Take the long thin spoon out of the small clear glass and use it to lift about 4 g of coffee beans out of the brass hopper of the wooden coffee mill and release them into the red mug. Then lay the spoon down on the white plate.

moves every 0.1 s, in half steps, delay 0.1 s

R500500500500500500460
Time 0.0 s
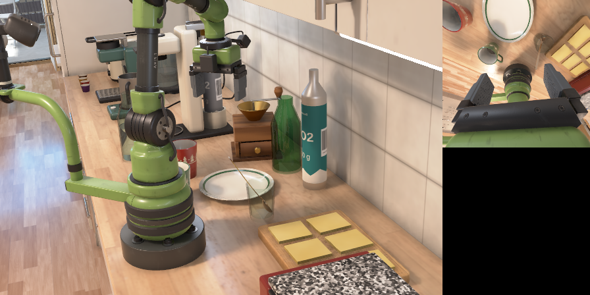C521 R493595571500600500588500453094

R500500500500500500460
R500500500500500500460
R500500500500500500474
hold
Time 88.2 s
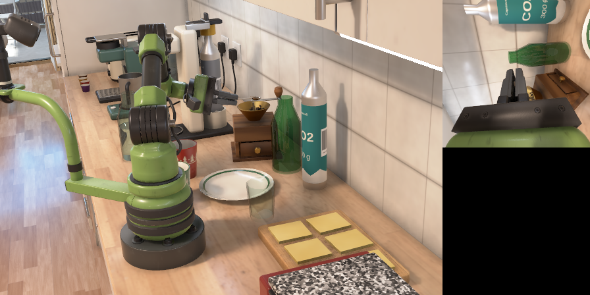C521 R504610615597524497476595479003

R523430503456478505500
R527424507448474506500
R532430514444472505500
R535438522442470503500
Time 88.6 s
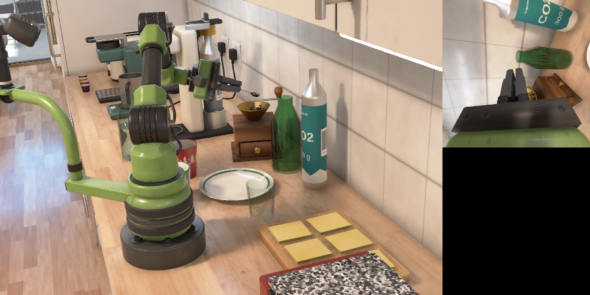C521 R506603615597526501476589461003

R538450530444466503500
R538462533446462505500
R539472539451458510500
R535478542455456514500
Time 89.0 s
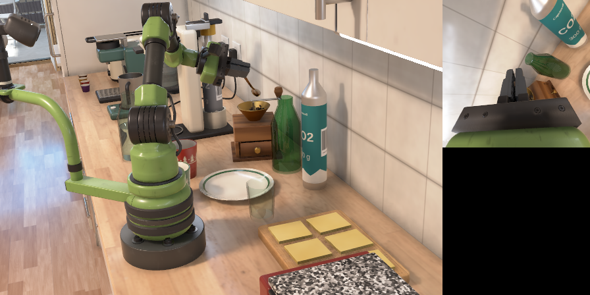C521 R512593618595530508483572433003

R533484540462456517500
R529486537466458518500
R522490530474466515500
R515492522481474510500
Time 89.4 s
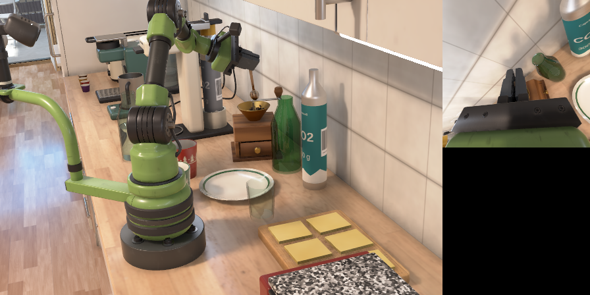C521 R518590625588543522497551414003

hold
R505498507
hold
hold
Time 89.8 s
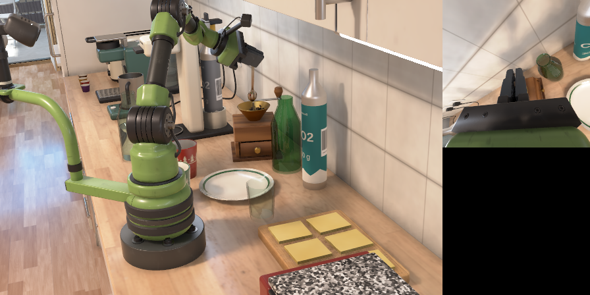C521 R520589628583549528504544410003

R500500500
R500500500500500502500
hold
hold
hold
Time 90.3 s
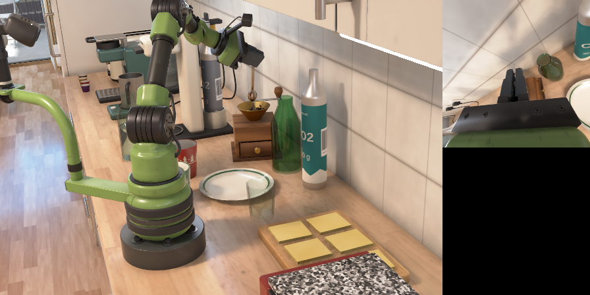C521 R520589628582549528505544410003

R500512500
R498524500
R498542502
R499550506500498498500
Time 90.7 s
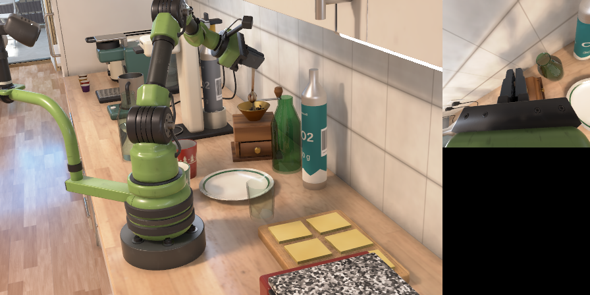C521 R520591628582549528504544410003

R503548512500494496500
R506540517499488494500
R508534519501486494500
R508530519501486494500
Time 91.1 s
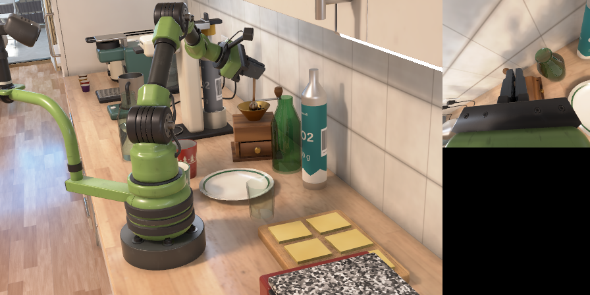C521 R520598630582547531508544411003

R506528517501490496500
R504526514502494500500
R503526510502500504500
R501524506503504506500
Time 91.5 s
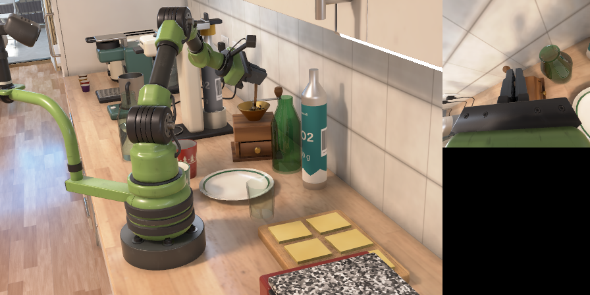C521 R521602632581545536514545412003

R498520500503514510500
R496516497504522514500
R493512493504528518500
R491514493504530520500
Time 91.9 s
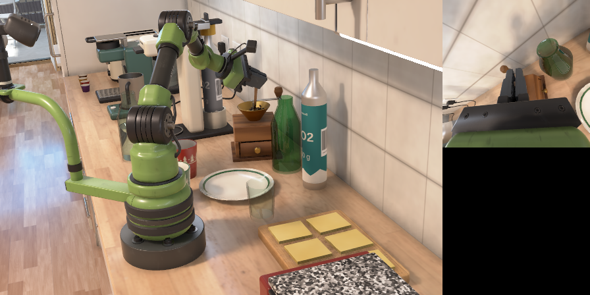C521 R521605633582548532507547412003

R489514491506530519500
R487514490508530519500
R486518484514528518500
R487520479520524516500
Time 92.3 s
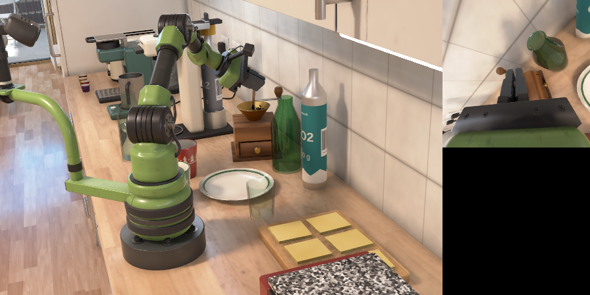C521 R520607631581555520486552416003

R489522475526522513500
R487524475528520513500
R487524475530520512500
R485524478530520512500
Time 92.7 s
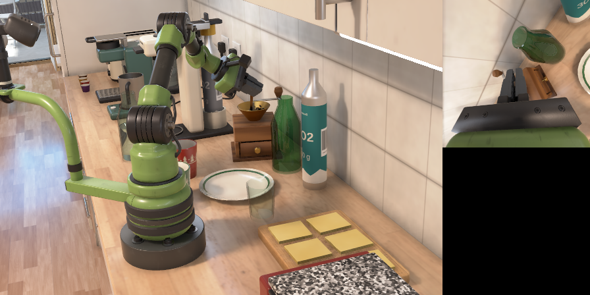C521 R518610628579559519472561426003

R486524482530518510500
R488522485525516509500
R491516489
hold
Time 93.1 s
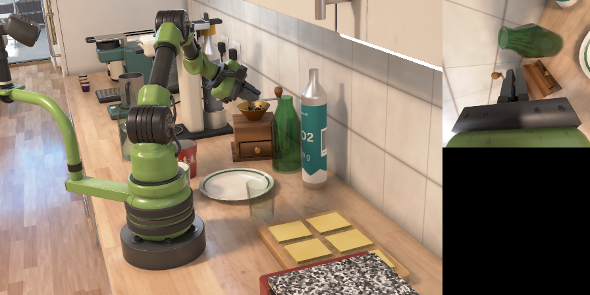C521 R516613625578560521462570440003

R498506496500502502500
hold
hold
hold
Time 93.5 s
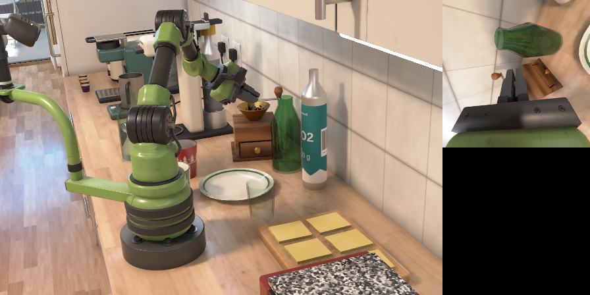C521 R515614625577560521460572442003

hold
hold
R496504499500500496500
R494504499501500494500
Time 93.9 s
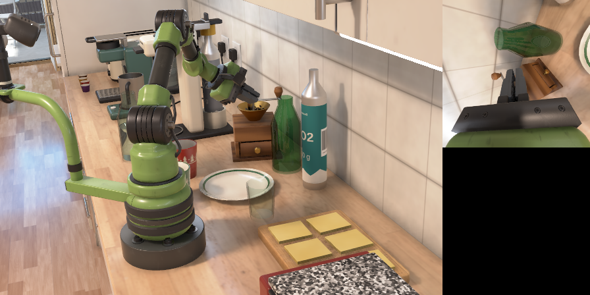C521 R515614625577560521460572443003

R492504497503500490500
R490504497502500488500
R490506497504500485500
R488506498504500485500
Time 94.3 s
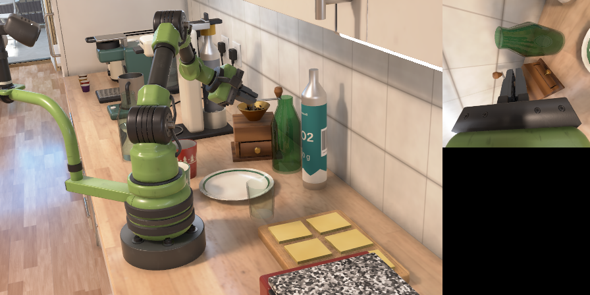C521 R514614624581555522464575445003

R488506498504500485500
R488506498504502485500
R488506498504500485500
R488506498506500485500
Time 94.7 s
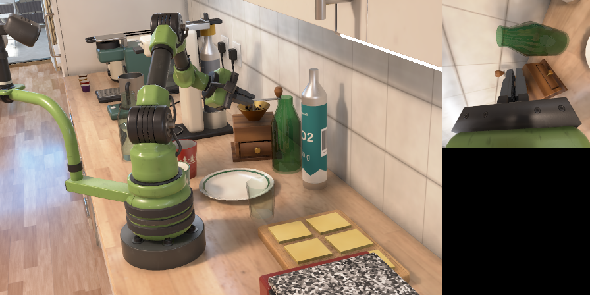C521 R512615624585547524471580448003

R490508497506500485500
R490508499506500485500
R490506499504500485500
R490506499504498485500
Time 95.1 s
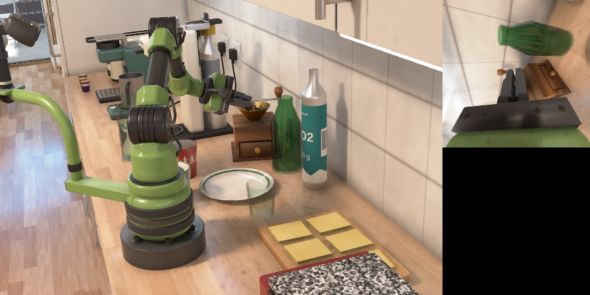C521 R511616624589538525477585452003

R492504499504496483500
R494504501502496484500
R494504501502494484500
R496502500502494486500
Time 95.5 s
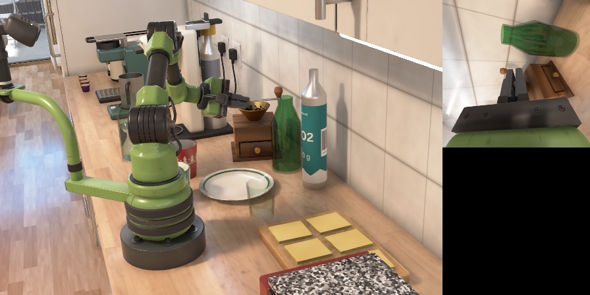C521 R510616624592529527486588455003

R496502500502494486500
R496502499502494486500
R496502499502494484500
R498502498502494484500
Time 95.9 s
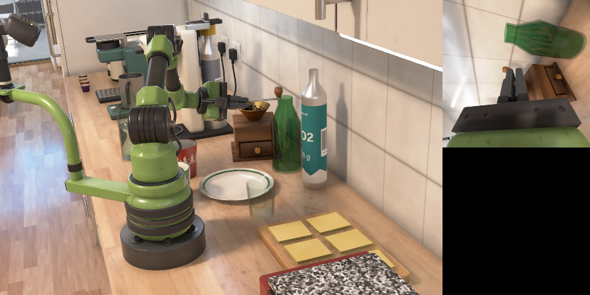C521 R509616624593522530493589456003

R498502500502494484500
R498502500502494484500
R498502500502494486500
R498504500504494485500
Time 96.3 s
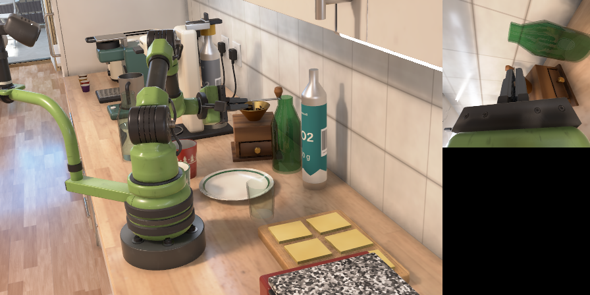C521 R509617624593511534504590457003

R502506500507496491500
R504510498511496495500
R508512497512496500500
R508514499514496502500
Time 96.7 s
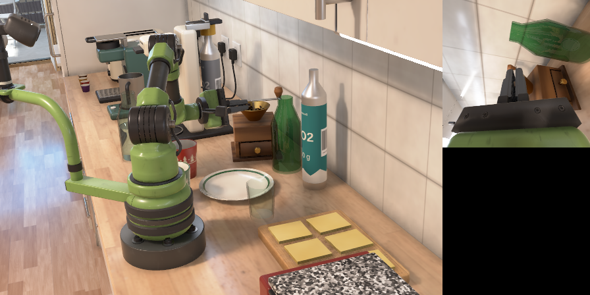C521 R509618624593505536510592462003

R508514499517496504500
R508514501517494504500
R508514501515494504500
R506512501512496502500
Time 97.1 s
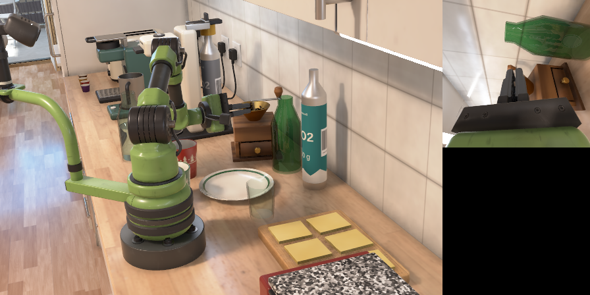C521 R510620624592503539509595470003

R504508500
R502504500504500501500
hold
hold
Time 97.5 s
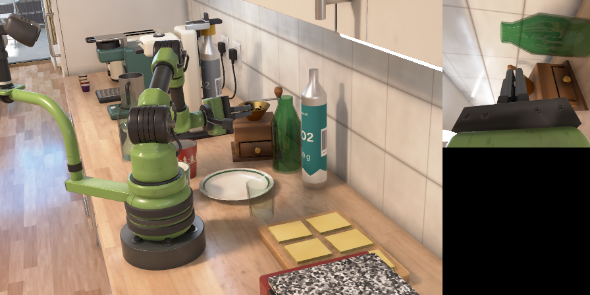C521 R511621624591502541509596475003

hold
hold
hold
hold
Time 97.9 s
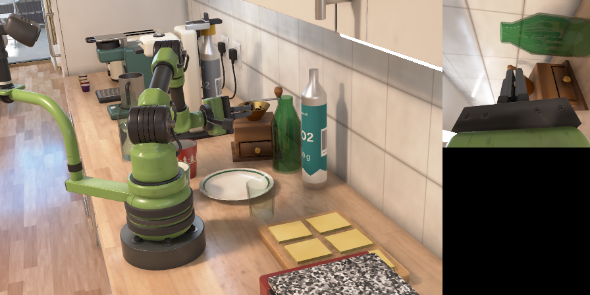C521 R511621624591503540508596475003

hold
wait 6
R496498500498500500500
R492492501496502500500
R484486500494504503500
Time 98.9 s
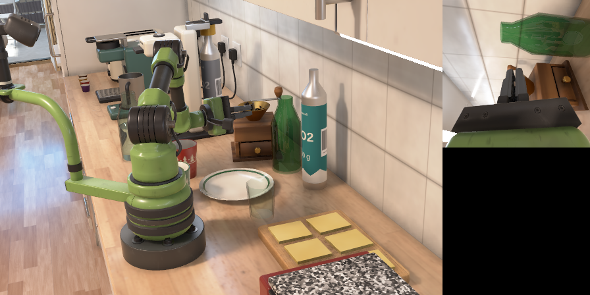C521 R511621624591503540508596474003

R478480499493508505500
R475478495491510505500
R477476491490510503500
R482474488494510503500
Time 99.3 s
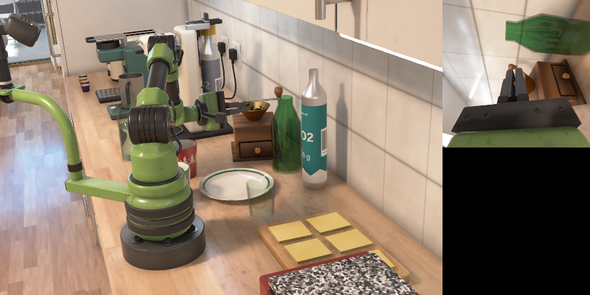C521 R508618623593507536505595470003

R488472487
R495470491502506500500
R497470494
R498474496504502498500
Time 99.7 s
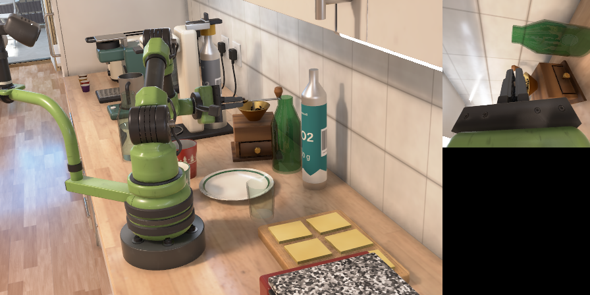C521 R506614622594508533503595468003

R500480498504500498500
hold
R500494500
hold
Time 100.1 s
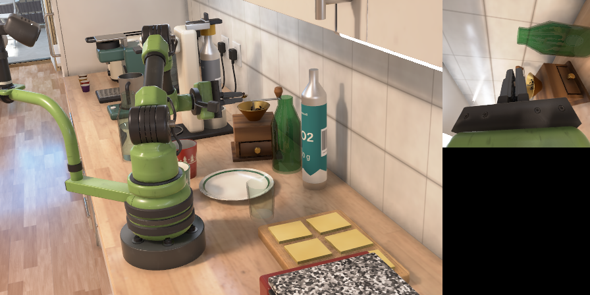C521 R506611621594506533504595470003

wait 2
R500500500500498500500
R500498502500494500500
R498498502500490500500
R497498504500486502500
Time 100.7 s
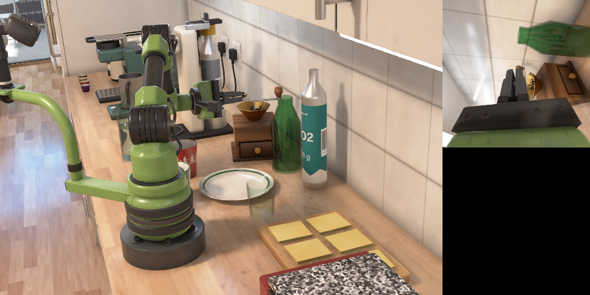C521 R506611621594506534505595470003

R495498507500480500500
R495496509500474500500
R495494511500468500500
R494494513500464500500
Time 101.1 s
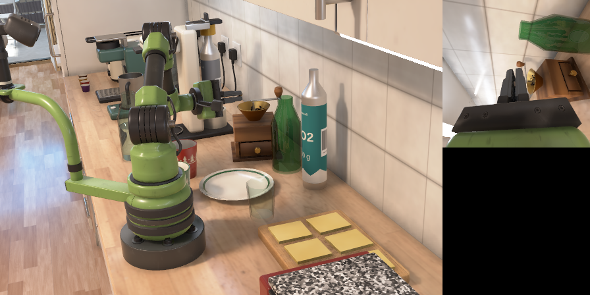C521 R505610622590506542507595471003

R492494513500462500500
R488496514500460500500
R486496514500458500500
R482496514500458502500
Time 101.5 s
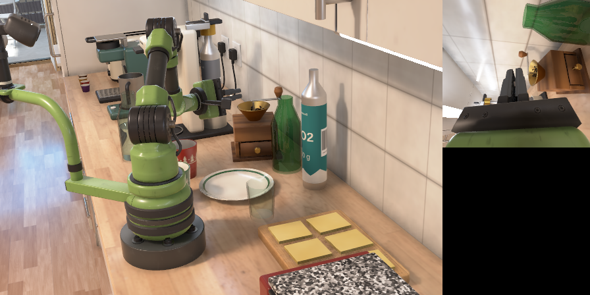C521 R504609624580506559513595472003

R479498513500458502500
R477498513500458500500
R473498511500458500500
R471500512500458500500
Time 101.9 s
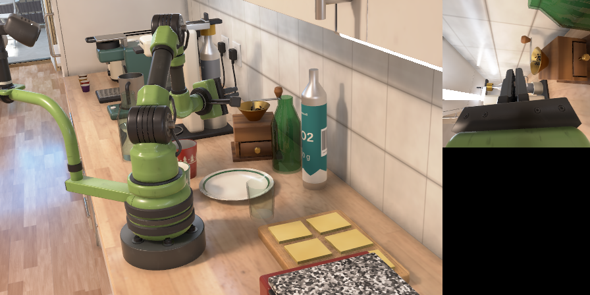C521 R501609626565507576518595476003

R467500510500458500500
R467502508500458500500
R465502508500460500500
R463502507500460500500
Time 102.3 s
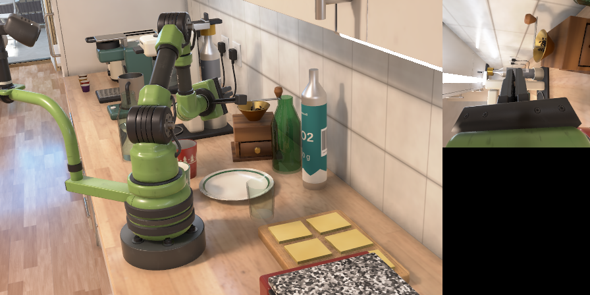C521 R496609628546507589524595481003

R461502507500460500500
R458504505500458500500
R458504505500458500500
R458506505500458500500
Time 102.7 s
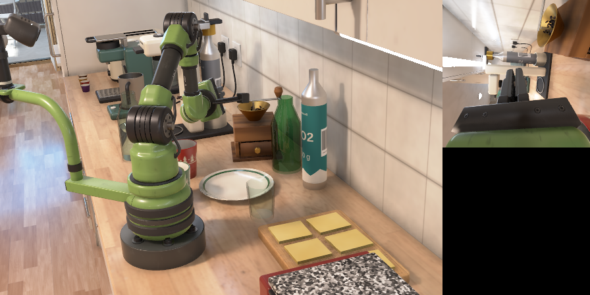C521 R490609629526507596527595486003

R458506505500460500500
R460506503500460500500
R464508500500458500500
R468510498500458500500
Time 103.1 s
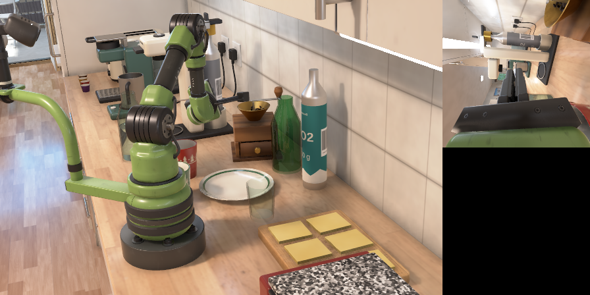C521 R484610630504507600530595493003

R475512497500458500500
R483516496500460502500
R495520493500462502500
R509522489500466500500
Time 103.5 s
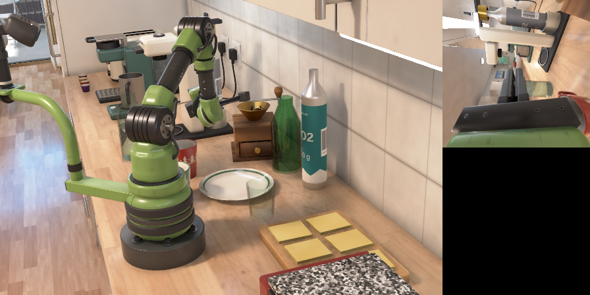C521 R479612630481506598531595500003

R522526485500468500500
R532528484500472500500
R542530483500476500500
R550532482500480500500
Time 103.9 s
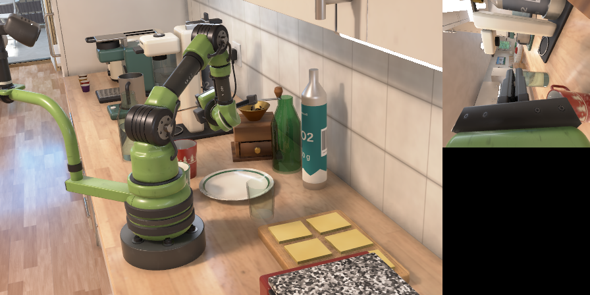C521 R481616628464506593530595505003

R556532481500484500500
R560530480498486500500
R558528481498488500500
R554526483498490500500
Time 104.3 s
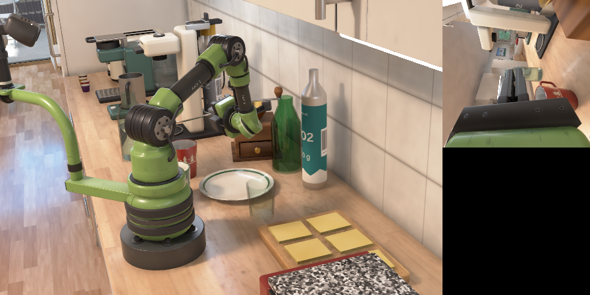C521 R490620625455506589529595508003

R546524484500492500500
R539518487
R529514492500496500500
R520510496
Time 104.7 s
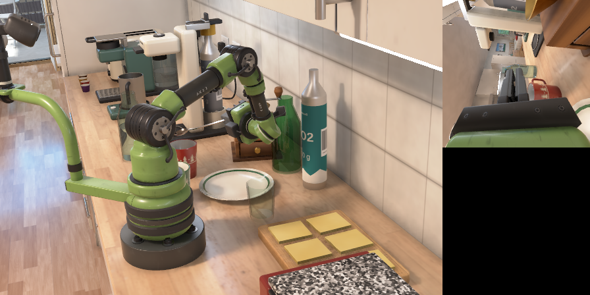C521 R497624622450506586529595509003

R512506497
hold
R502500500
hold
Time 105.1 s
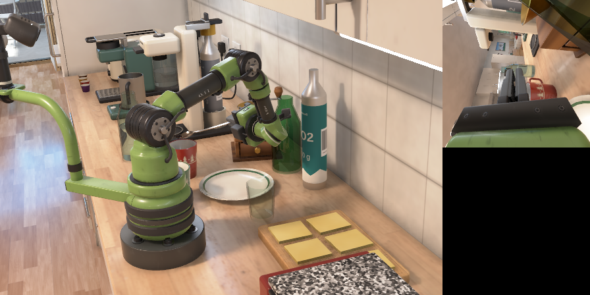C521 R500626622449507586528595509003

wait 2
R498502500500500496500
R496506500501500490500
R492508499500500480500
R488506500498500470500
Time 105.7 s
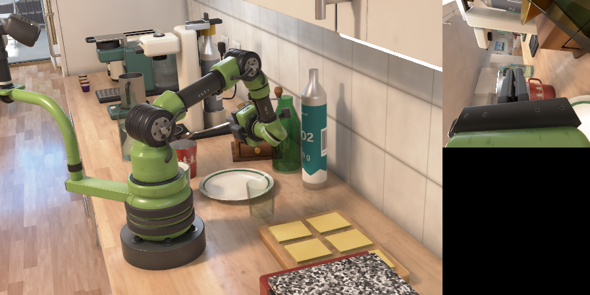C521 R500626622449508586531595510003

R482496498495502460500
R478484499492504455500
R472474500492506451500
R468466500490506449500
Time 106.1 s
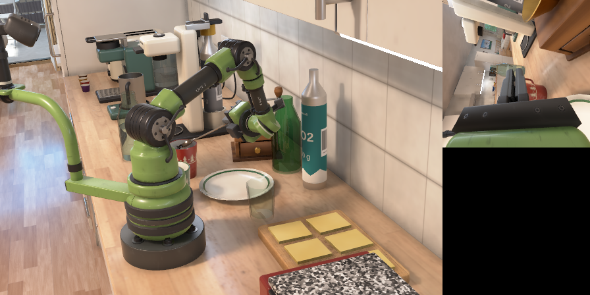C521 R497626622453518586547588507003

R464466500490506449500
R464468500490506451500
R468474500493504461500
R474482499494502470500
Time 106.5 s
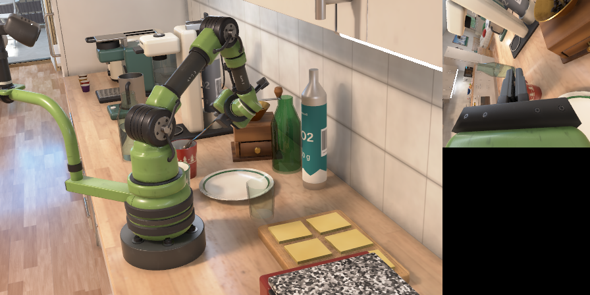C521 R492620622465536586572570500003

hold
R492496499499500490500
hold
hold
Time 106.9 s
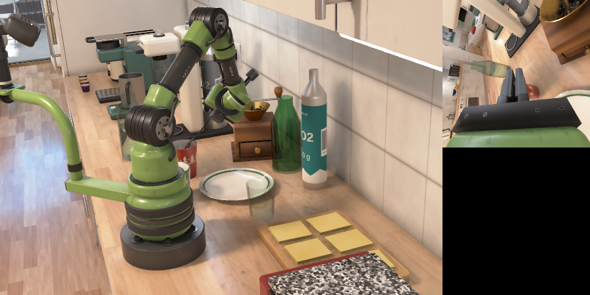C521 R489618622469541586579562498003

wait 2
R504496500500502504500
R508490497499504508500
R513482494502510516500
R518476496503514522500
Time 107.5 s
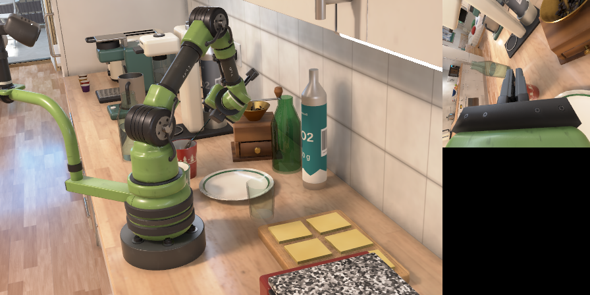C521 R489618622470541586578563498003

R517474508505518524500
R514474529509522521500
R502480562514526512500
R489486592516530502500
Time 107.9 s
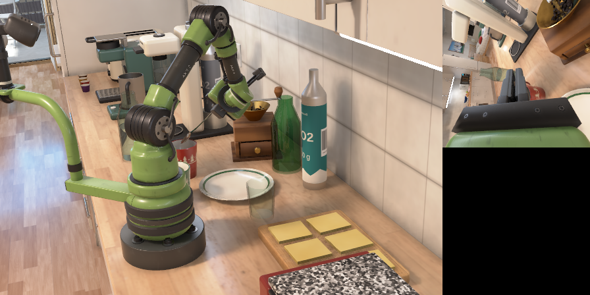C521 R492614623473536589570571493003

R478486612519534492500
R474476612520536485500
R475448590522538481500
R481418559522540479500
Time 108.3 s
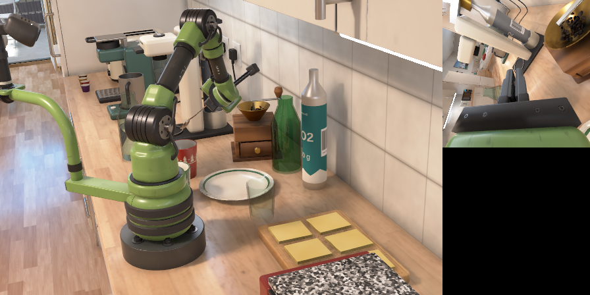C521 R490612638489527596569571488003

R489384524522542479500
R494360497522542479500
R497346478522542479500
R500338470522542479500
